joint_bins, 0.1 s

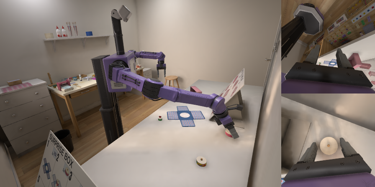R joints 77 44 82 55 -85 -49 -148, 713 -390 23, 50 -1 -87, -2 -100 0, 75. L joints 74 102 101 124 -39 -90 -45, 360 344 160, 0 -43 -90, 100 0 0, 56. Torso joints 751. Camera 321 -1076 552, -13 92 -37, 99 10 -9

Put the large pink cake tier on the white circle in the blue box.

128 128 128 128 128 128 128 205 128 128 128 128 128 128 128 152 128
